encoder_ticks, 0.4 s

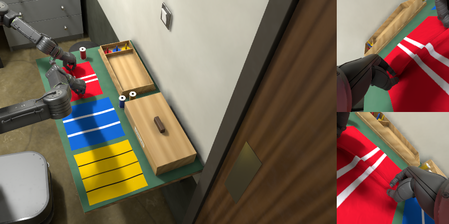R joints 95 -4 -112 94 -126 71 -77, 468 136 11, 0 0 -100, 99 14 0, 0, tips 14 32 102, 17 43 103, 5 38 52, -8 35 48, -18 35 43. L joints 58 81 -76 130 39 -63 70, 444 310 11, 1 0 -100, -99 -14 -1, 0, tips 13 -32 102, 14 -43 103, 5 -37 53, -8 -34 48, -18 -34 43. Torso joints 624. Base. Camera 442 -1048 1335, 25 58 -78, 96 -27 11
3126,2003,772,3118,613,2857,1172,0,14,32,102,17,43,103,5,38,52,-8,35,48,-18,35,43,2707,2964,1178,3525,2490,1335,2843,0,13,-32,102,14,-43,103,5,-37,53,-8,-34,48,-18,-34,43,624,0,0,2048

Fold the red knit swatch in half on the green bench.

3123,2001,769,3113,611,2854,1171,0,15,47,97,17,30,97,5,38,52,-8,36,47,-18,35,43,2705,2960,1176,3518,2487,1338,2843,0,14,-46,97,16,-31,97,5,-38,53,-9,-36,47,-18,-34,43,623,0,0,2048
